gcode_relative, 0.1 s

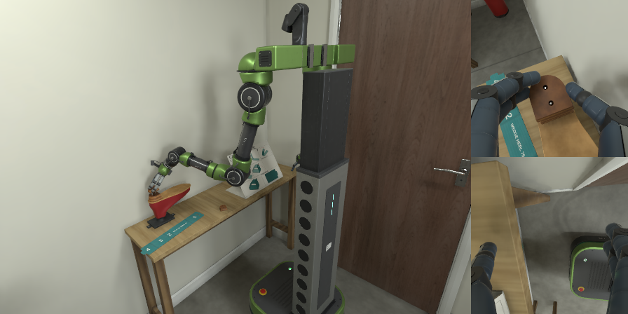R 342 -491 24, 12 -10 -99, -99 -10 -11, 126, tips 0 -75 146, 12 74 147, -12 74 147. L 566 547 224, 12 69 -71, 93 -33 -16, 35, tips 0 28 145, 12 -19 145, -12 -30 147. Base. Camera -667 959 830, 72 -59 -36, -65 -76 -6

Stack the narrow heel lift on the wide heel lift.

T2 G91 G1 X-0.1 Y-0.1 Z-7.3 A0.0 B0.0 C0.0 S19.8
